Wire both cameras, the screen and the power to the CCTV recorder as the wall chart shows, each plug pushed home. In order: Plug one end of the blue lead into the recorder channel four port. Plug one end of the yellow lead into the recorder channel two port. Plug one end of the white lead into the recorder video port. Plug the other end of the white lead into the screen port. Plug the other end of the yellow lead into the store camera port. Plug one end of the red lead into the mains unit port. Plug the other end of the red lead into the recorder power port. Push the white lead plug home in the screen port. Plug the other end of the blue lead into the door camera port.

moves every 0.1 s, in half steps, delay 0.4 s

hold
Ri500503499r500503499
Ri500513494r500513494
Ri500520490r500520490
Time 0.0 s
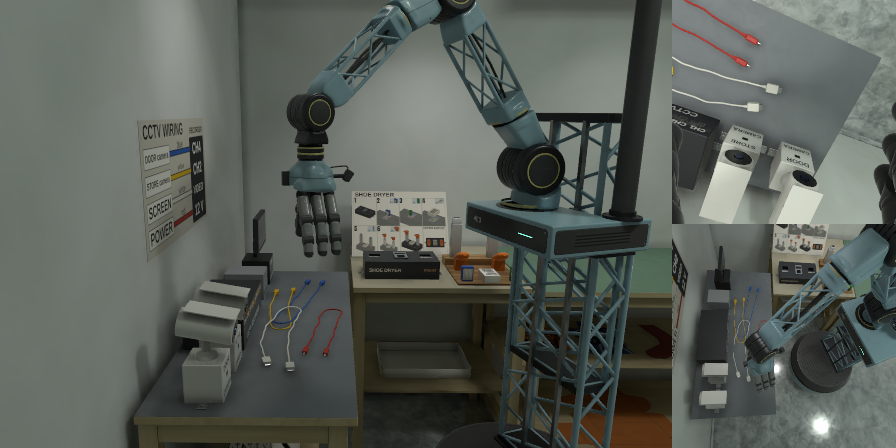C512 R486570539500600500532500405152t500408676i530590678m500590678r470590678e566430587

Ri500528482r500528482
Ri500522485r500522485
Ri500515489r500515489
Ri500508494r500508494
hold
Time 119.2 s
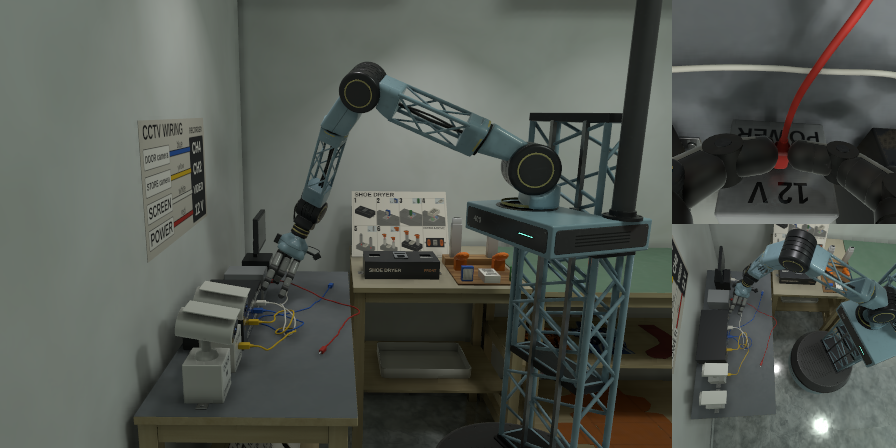C512 R450640671455589493508496400006t500483658i530595676m500513659r470594676e519483622

R477500494
R478500493500498500500
R478500493
R478500493
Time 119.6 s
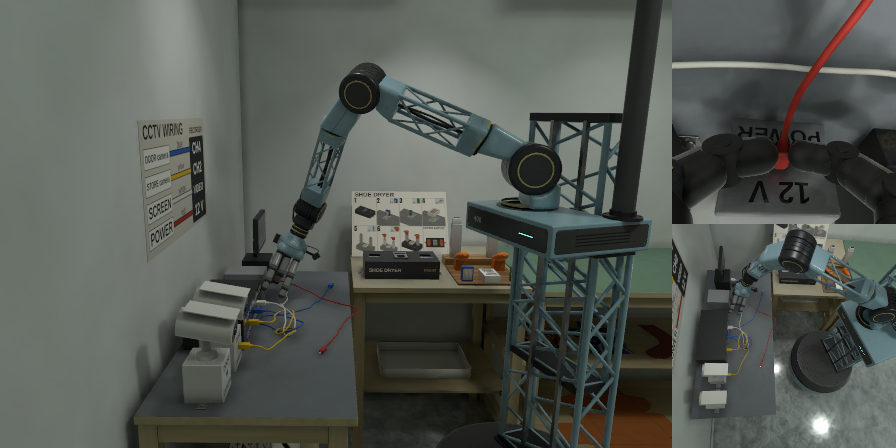C512 R449640671456589492510496401006t500484657i530595676m500513659r470595676e519483622

hold
hold
Rt500509495m500485492
R481500494t500502499m500497499
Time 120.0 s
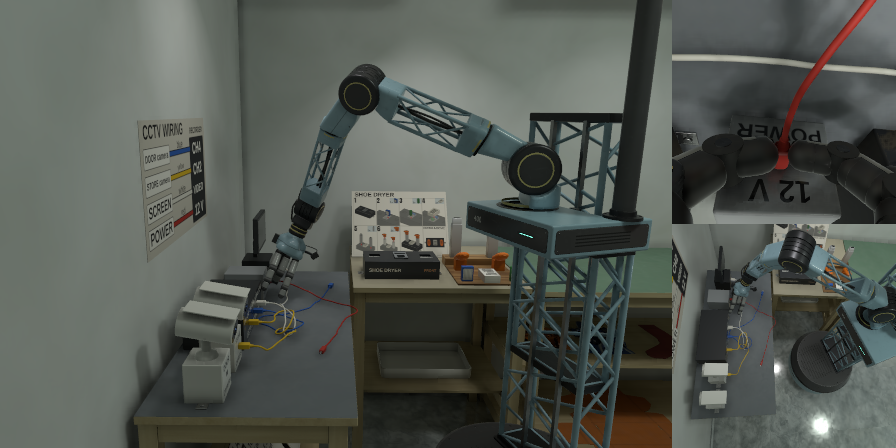C512 R449640671456589491513496401006t500484657i530595676m500513659r470594676e519484623

R485500493t500499500m500500501
R492500496m500500501
R499500498500502500500t500498500m500499500
R506500498m500500499
R516496499t500495500i500502499m500504499r500504498
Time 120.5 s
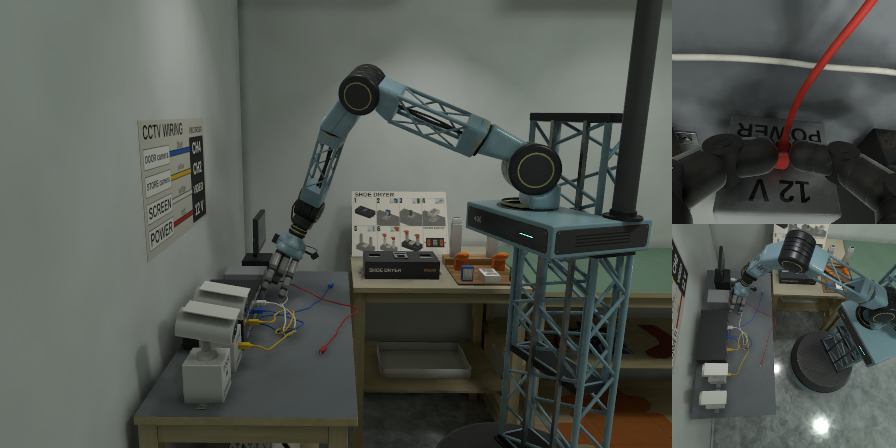C512 R448640671456589490514496401007t500484657i530595676m500514659r470594676e519484623

R525488497501500497500t500494500i500514493m500506499r500516492
R534480486500494500500t500495500i500520489m500505500r500517491
R541478467500488500500t500499501i500520488r500521488
R546486437499476498500i500516489r500514490
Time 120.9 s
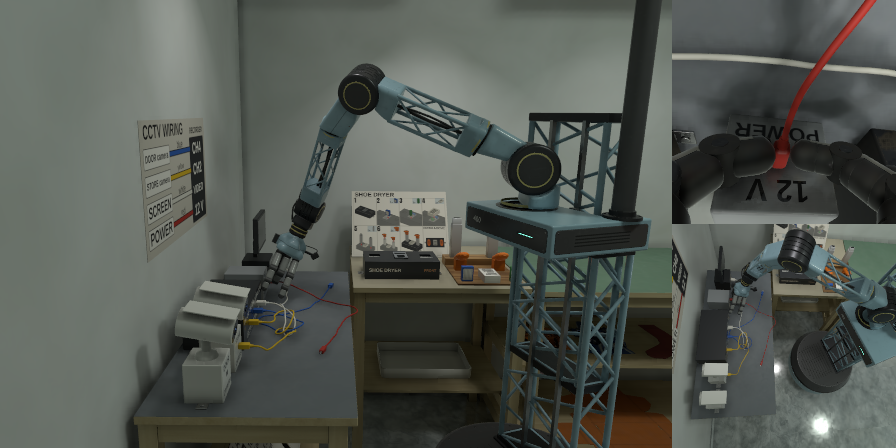C512 R449640671456589490514496401010t500481657i530595676m500515660r470594676e519484623

R546494408499464498500i500511491r500513490
R546502388497456499500i500507494
R546504383496454498500i500504496r500508493
R547504382496454498500r500505496e506484474
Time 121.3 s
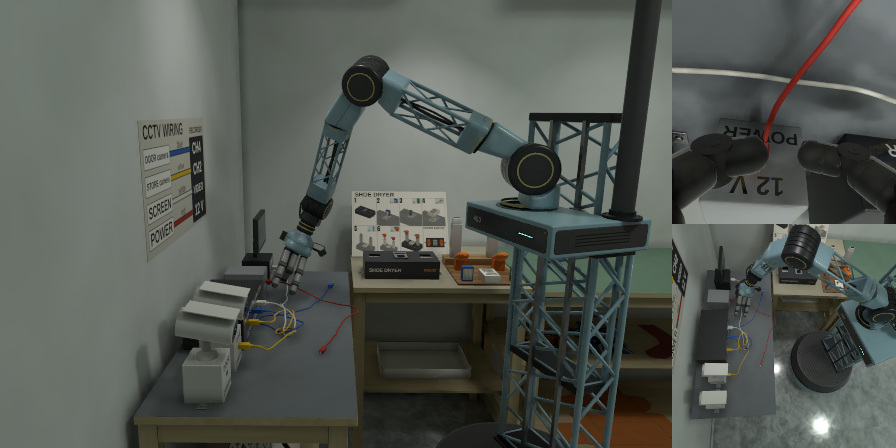C512 R456636666457589488520496402020t500477658i530615665m500520659r470615665e522478622

R547504382496452498500r500505496
R549504384496452498500i500501499
R546504383496452498500
R545504382496452498500
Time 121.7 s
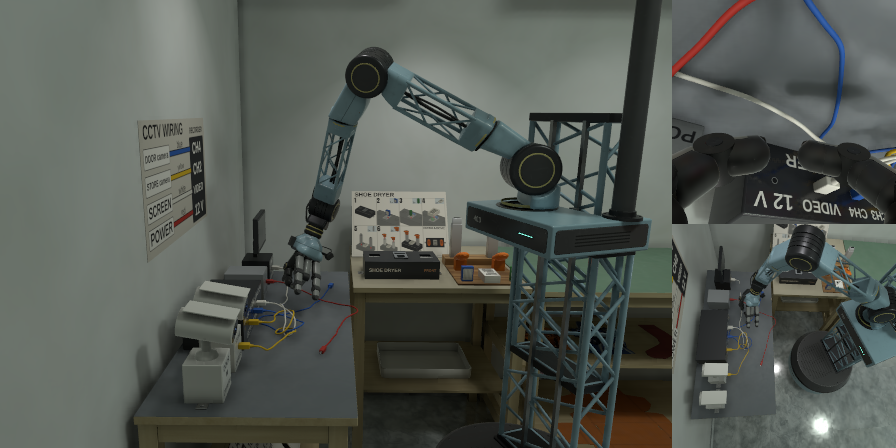C512 R466636643463589474549495413019t500478658i530623658m500520659r470621660e523473616

R546504383497452495500r500502498
R547504382497454495500
R545504382498454497500
R546504383498456497500
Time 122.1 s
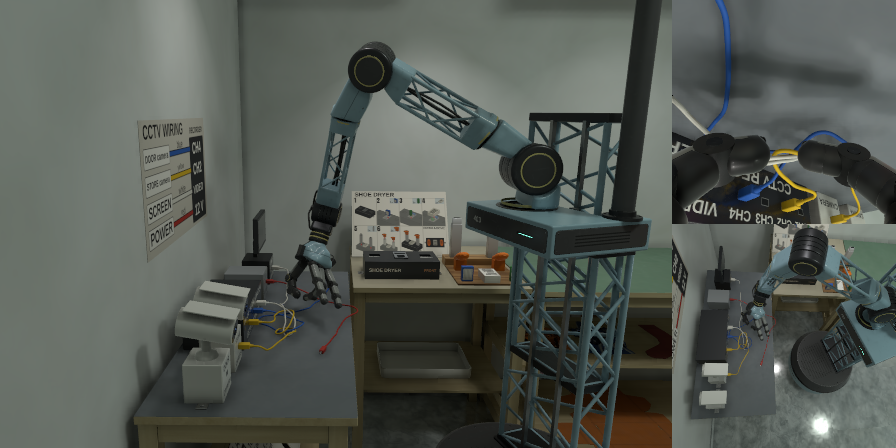C512 R476637619475589462575493434019t500478658i530624657m500520659r470623658e525470608

R547504385498460497500
R543504393498466497500
R535502410499474498500
R523502442499484498500
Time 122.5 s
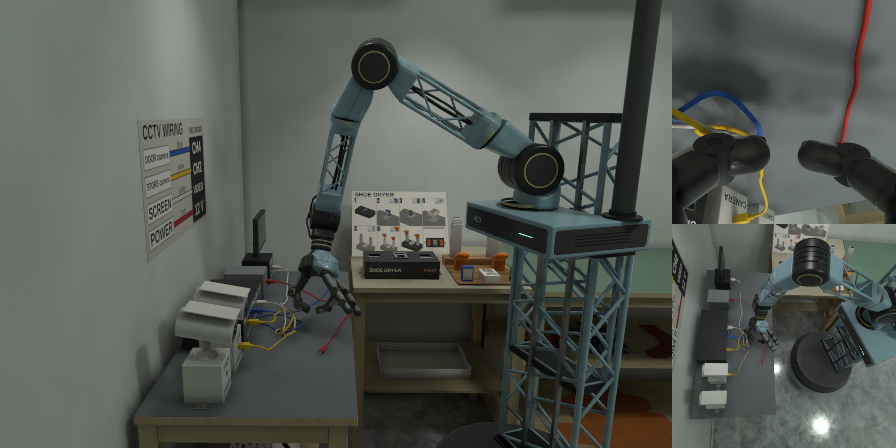C512 R486638594491589455592491463019t500478658i530624657m500520659r470623659e525469597

R512500472
R503500491499498498500
hold
hold
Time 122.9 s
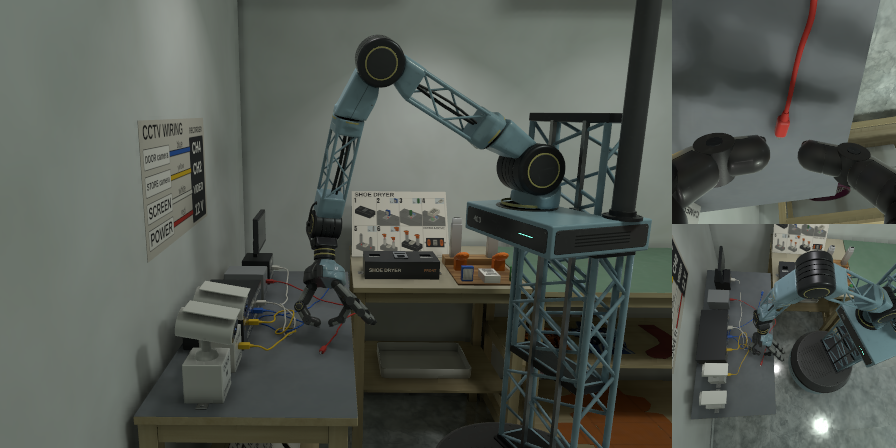C512 R494639575501589453598489483019t500478658i530624657m500520659r470623659e527468585

hold
hold
hold
R500504500
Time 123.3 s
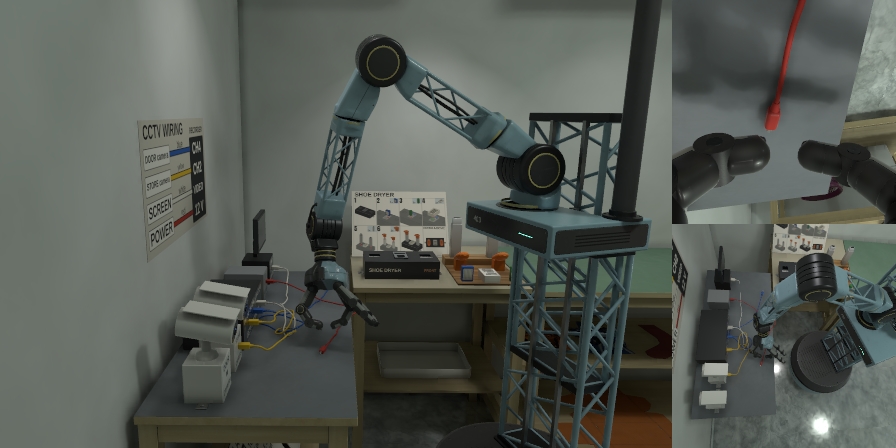C512 R496639571504588453598488486019t500478658i530624657m500520659r470623659e527468582

R501510497
R499526491
R496538488501502502500
R495542486
R498536489
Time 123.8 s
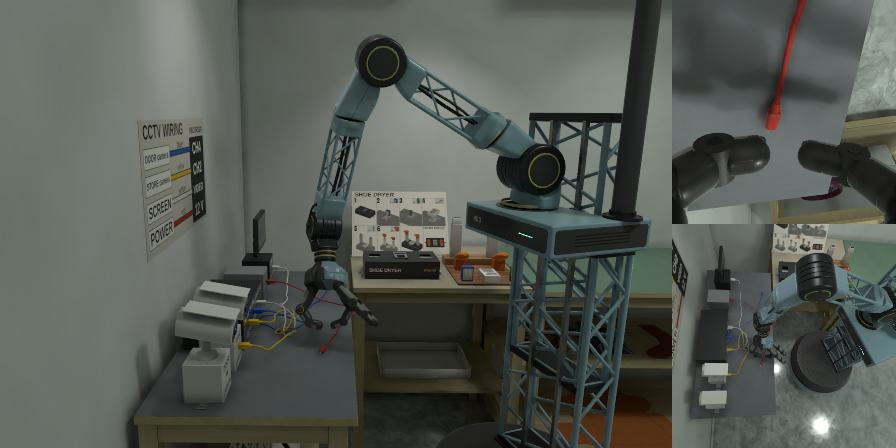C512 R495639571504588453598488486019t500478658i530624657m500520659r470623659e527469582

R498530494
R501524497
R499514498
R499506498
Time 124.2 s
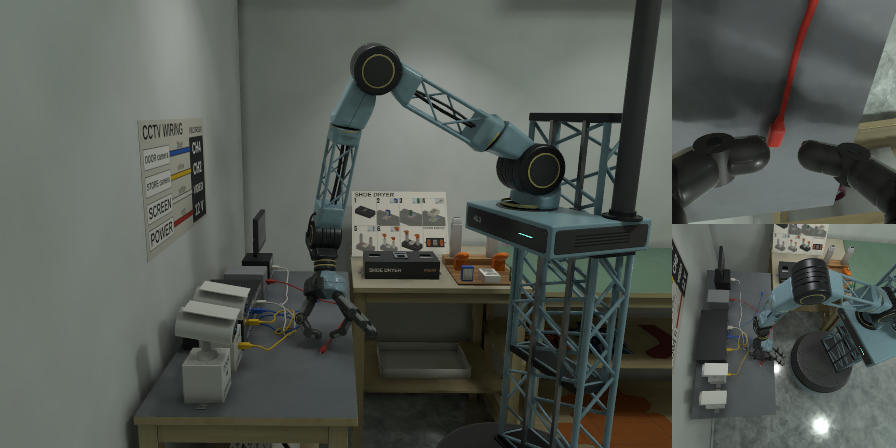C512 R495646569503588453598489485019t500478658i530624657m500520659r470623659e524474582

Rt500499500
hold
hold
Rt500500501m500499501r500502498
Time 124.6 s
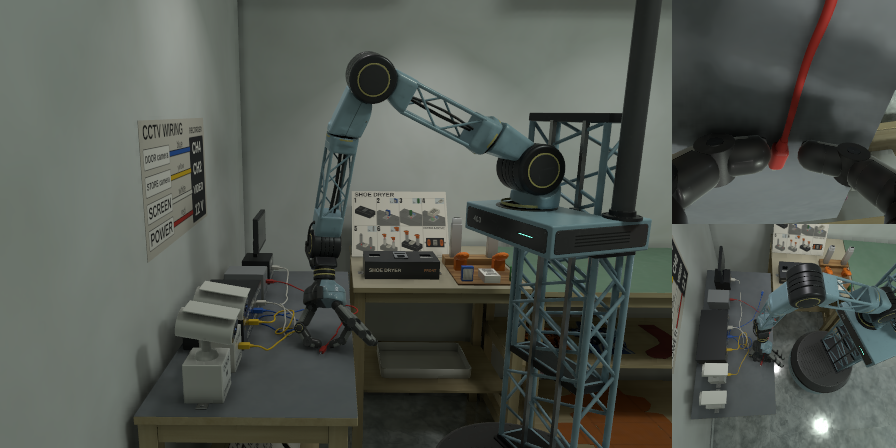C512 R495651568503589454598489485019t500478658i530624657m500520659r470623659e522478582

Rt500504501m500496501
hold
Rm500495500
Rt500503501m500495500
Rt500503501m500495500
Rt500498500m500499499
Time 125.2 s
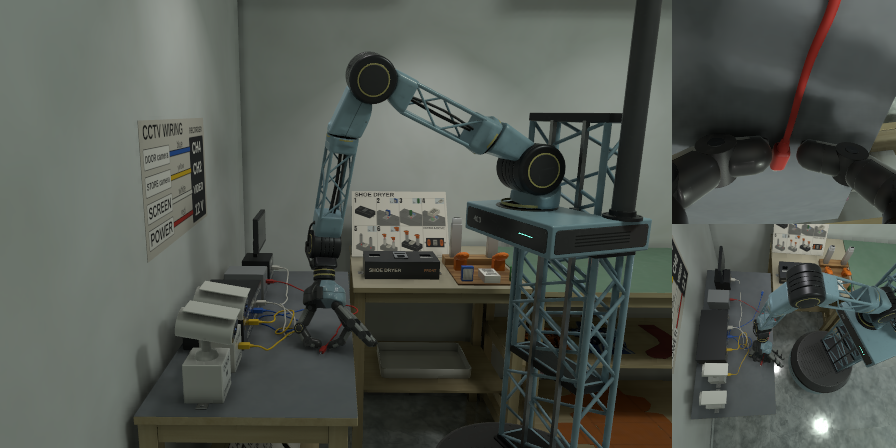C512 R494651568502589454598490485015t500480657i530624657m500518660r470622659e522478582

Rt500503498i500497503m500492495r500501499
Rt500507495i500494505m500485490r500497502
Rt500511494i500493506m500481488r500493505
Rt500511494i500492506r500492506
Rt500512494i500492506m500482490r500495504
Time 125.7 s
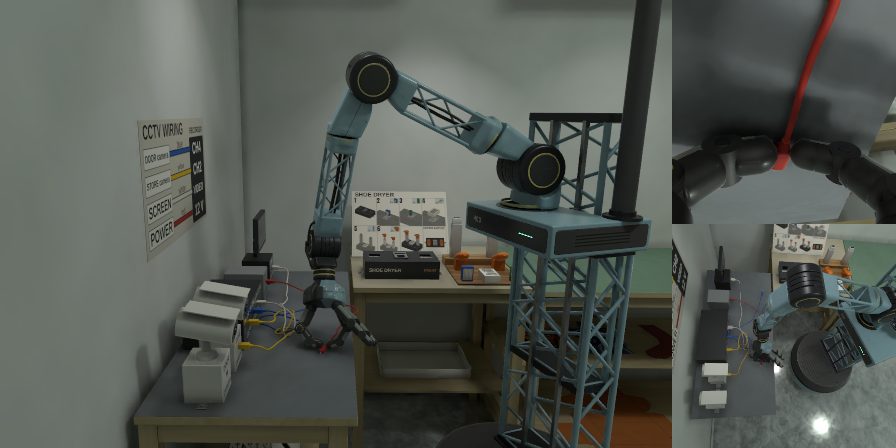C512 R494651568502589454598490485009t500483658i530624657m500515661r470622659e522478582

Ri500492506r500498501
R502498499i500492505m500481490
R502494499t500512493i500492505m500481489r500499500
R501484502t500511494i500492505m500483491r500495503
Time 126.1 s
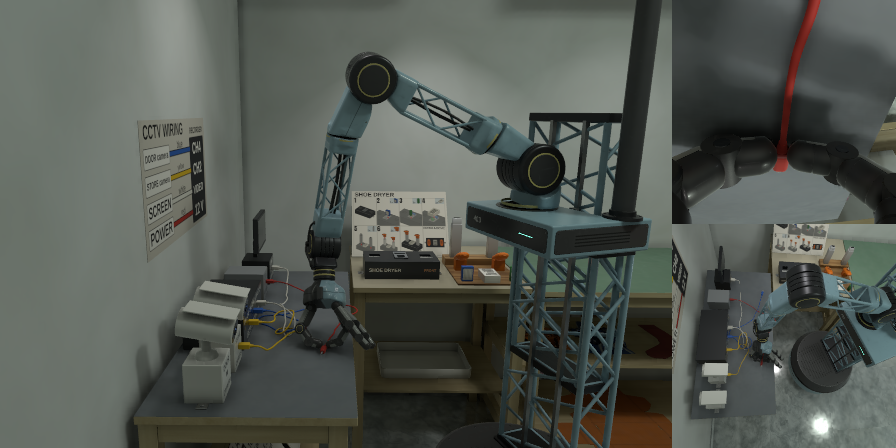C512 R494651568502589454598489485006t500483657i530618662m500512659r470611668e522478582

R501476502t500508496i500492505m500489494r500492505
R499472503t500506497i500492505m500492496r500492505
R501474502i500492504
R502480503r500498501
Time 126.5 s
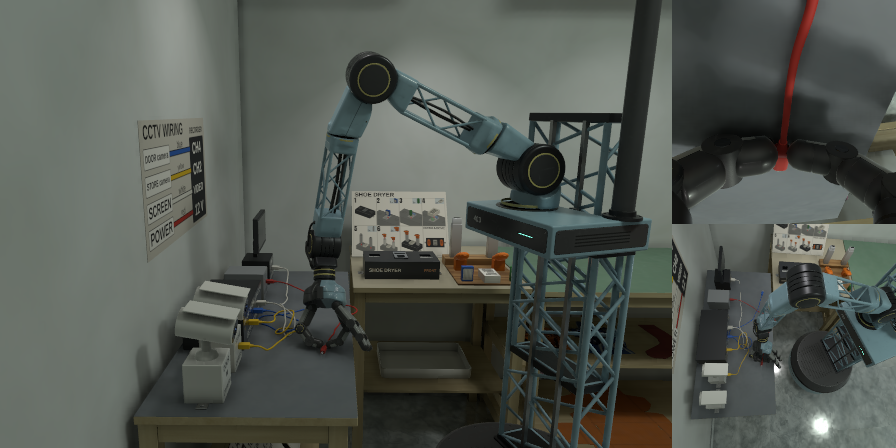C512 R495651568503589454598489485006t500483657i530608669m500512660r470609669e522478582

R501486502
Ri500497501
hold
hold
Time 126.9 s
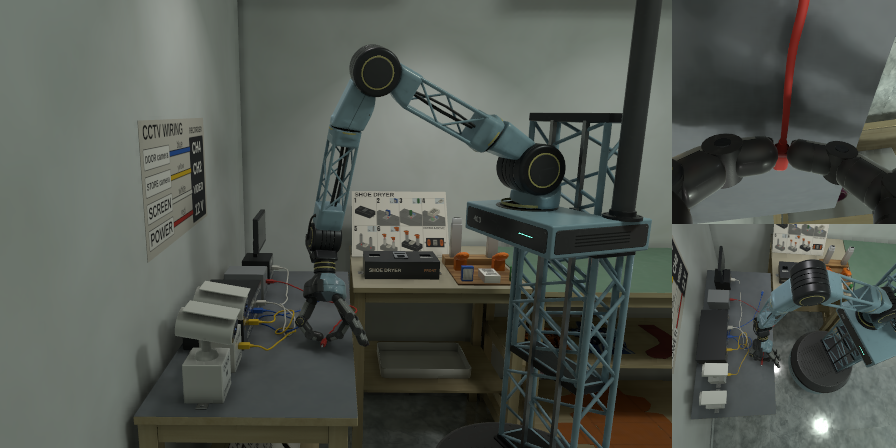C512 R495646568503589454598489485006t500483658i530599675m500512660r470601674e524474581

R499496506500504500500
R496492515500508500500
R486478536498520501500
R479462558498532501500
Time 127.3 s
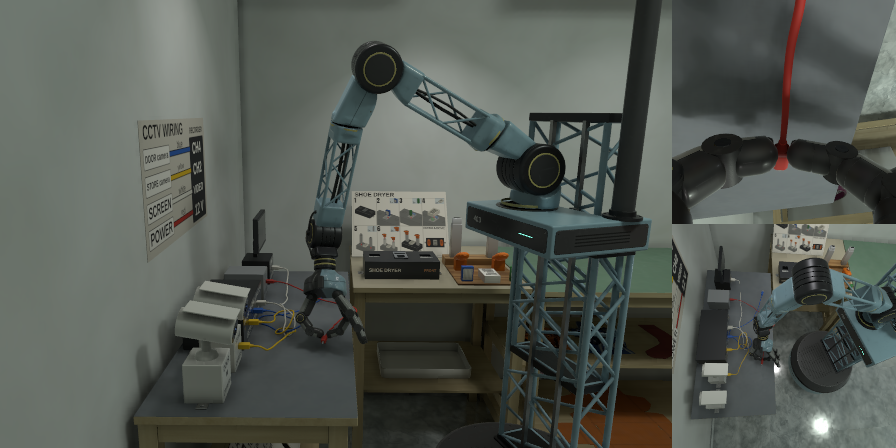C512 R495644568503589454598489485006t500483658i530594676m500512660r470600675e525472581

R473448577499544503500
R470444586499550503500t500507496i500501500m500490495
R466446592499552503500t500508495m500488493
R463454594501552502500t500509494m500486492
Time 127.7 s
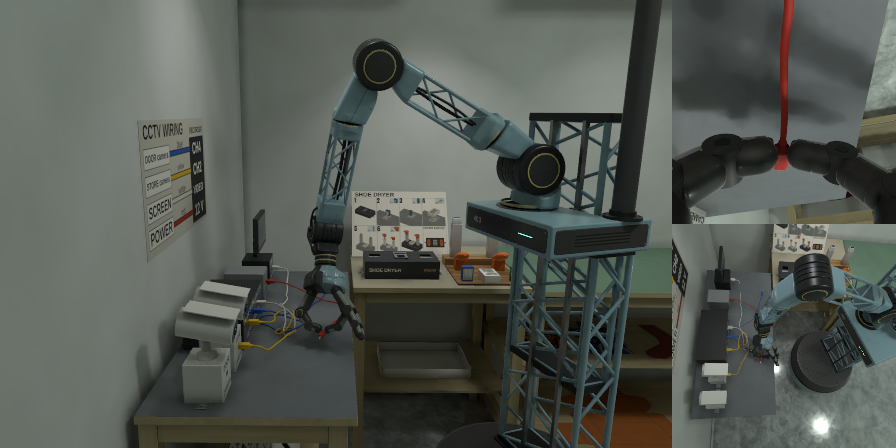C512 R493641574497588453596490475006t500483658i530594677m500512660r470600675e526470584

R461470595501552502500t500511494m500484491
R457488596502552503500t500512493m500482490
R452510596502554503500t500512492m500481488
R451524595502554503500t500514492m500480488
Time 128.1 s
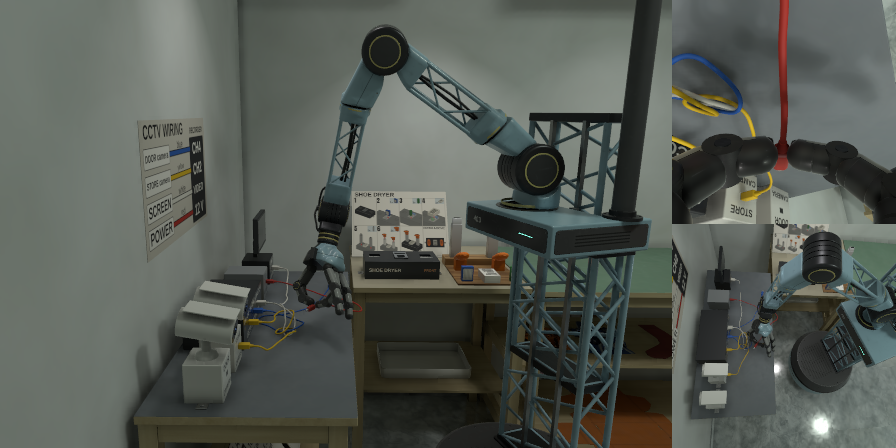C512 R486630592480588457581491443006t500483657i530595676m500512660r470600674e531461594

R452536592502556503500r500499500
R450540590504556502500
R450542586504552502500
R451540573504544502500r500498501
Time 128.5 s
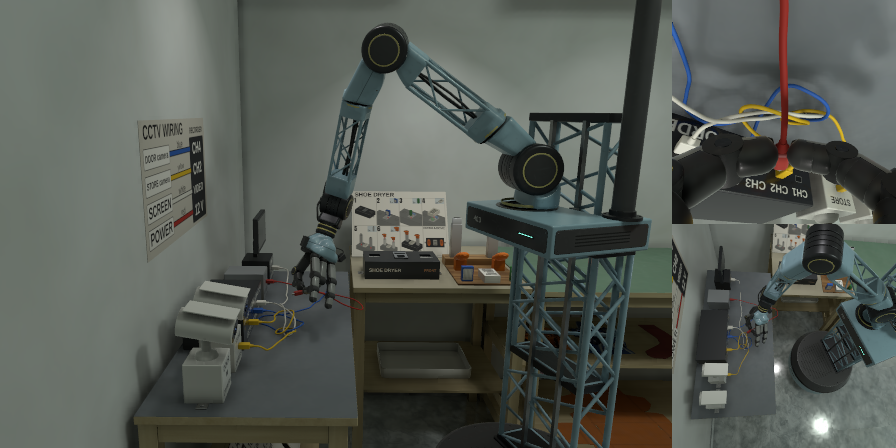C512 R476628612464588469554492416006t500484657i530595676m500512660r470600674e532459601

R455532551504532502500
R459522528504518502500r500497501
R471512510t500513492m500478486
R487506502501502502500t500512493i500499500m500480488r500498501
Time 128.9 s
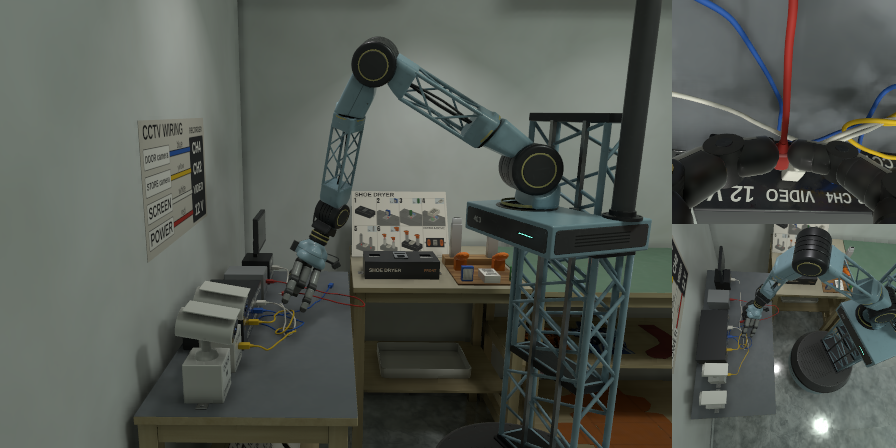C512 R466636631454588486519494402006t500484658i530595677m500513660r470599675e526467605

R494500499t500510494i500498500m500483490r500498501
Rt500511494i500499500m500481489
Rt500513493m500479487r500499500
Rt500513492m500478486
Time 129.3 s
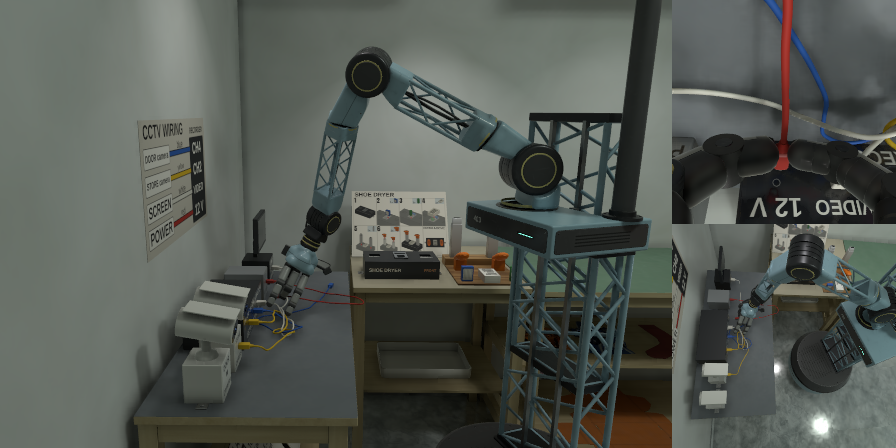C512 R459641637453588492507495400006t500484658i530595676m500513660r470596676e523473606

hold
R496500501
R488500501503500501500
R478498500
R473498499504500499500
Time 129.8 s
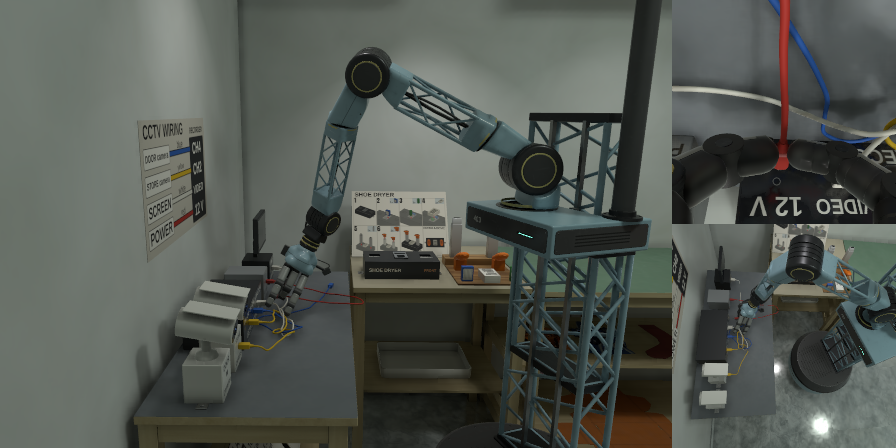C512 R458641637452587493507496400005t500484658i530595676m500513661r470594677e522474606

R472498502
R478500500
R482500503
R484498501
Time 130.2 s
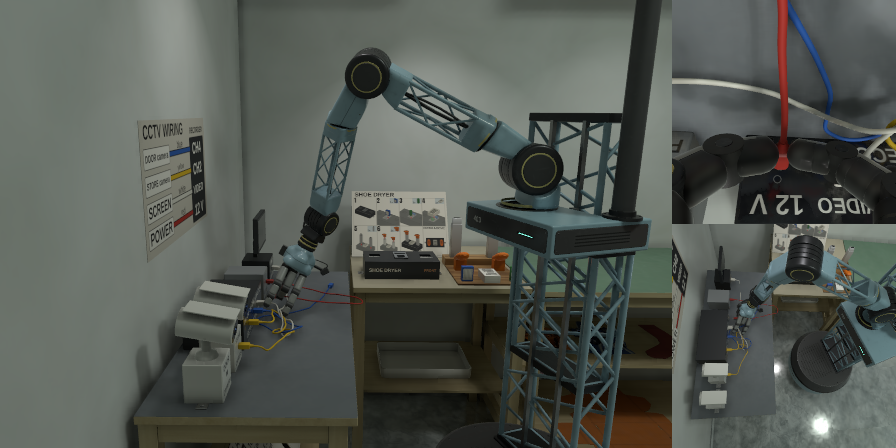C512 R456641637452587493508497400005t500484658i530595676m500513661r470594676e522474605

R488498501
R490500500
R490500500
hold
